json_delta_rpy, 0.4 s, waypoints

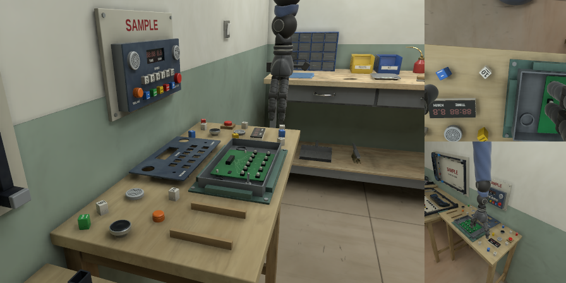R 26 -725 136, 2 2 -100, 97 25 2, 141, tips 0 -86 177, 15 77 178, -15 79 178. Base. Camera 1023 -329 404, -78 -53 -34, -55 83 -2

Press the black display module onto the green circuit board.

{"arm": {"position": {"x": -65.6, "y": 3.9, "z": 12.0}, "rotation": {"roll": -0.1, "pitch": 0.5, "yaw": -0.5}, "grip": 0.84, "thumb": {"thumb_x": 0.0, "thumb_y": 6.7, "thumb_z": 1.2}, "index": {"index_x": 0.0, "index_y": -4.6, "index_z": 0.5}, "middle": {"middle_x": 0.0, "middle_y": -6.4, "middle_z": 0.5}}}
